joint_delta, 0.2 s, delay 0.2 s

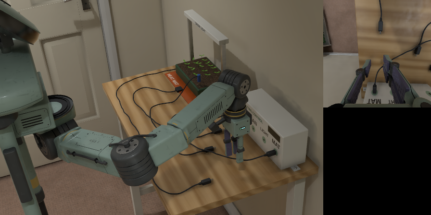R joints 70 103 -81 94 -77 97 -155, 717 -188 909, 1 0 -100, -3 100 0, 32. Torso joints 595. Camera 208 -1187 1811, 24 81 -54, 94 -34 -9

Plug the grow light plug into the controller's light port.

R618482524671516490546500
